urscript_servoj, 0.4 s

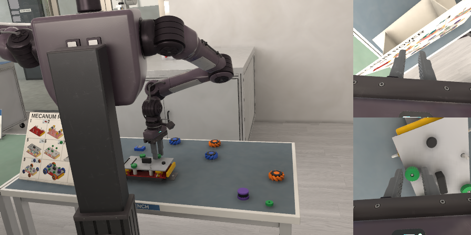R joints 54 36 -94 106 -72 -35 93, 319 -110 878, 0 -1 -100, -89 46 0, 32. L joints 127 66 -125 128 -80 10 92, 373 273 1133, 0 0 -100, -84 -54 0, 22. Torso joints 885. Base. Camera -988 -319 1482, 94 8 -32, 6 -99 -9
servoj([0.9362, 0.6326, -1.6427, 1.8521, -1.2604, -0.6128, 1.6204]) # right
rq_move(180) # right
servoj([2.2150, 1.1462, -2.1861, 2.2418, -1.3999, 0.1807, 1.6024]) # left
rq_move(204) # left
set_torso([0.885])
set_base([0.000, 0.000, 0.0000])

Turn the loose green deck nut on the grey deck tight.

servoj([1.0447, 0.6238, -1.7759, 1.8784, -1.1861, -0.5674, 0.7937]) # right
servoj([2.2168, 1.1468, -2.1850, 2.2424, -1.4018, 0.1828, 1.6024]) # left
set_torso([0.884])
set_base([0.000, 0.000, 0.0001])
